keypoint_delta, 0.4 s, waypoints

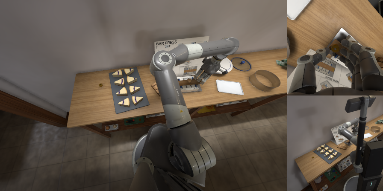R 449 657 506, 0 100 0, -75 0 -66, 32, tips 0 -28 176, 30 27 178, 0 27 178, -30 27 178. Base. Camera 754, 0 88 47, 100 0 0

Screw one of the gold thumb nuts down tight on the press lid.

R501500499477500502523500500t500507500i500492500m500492500r500492500 B500500500
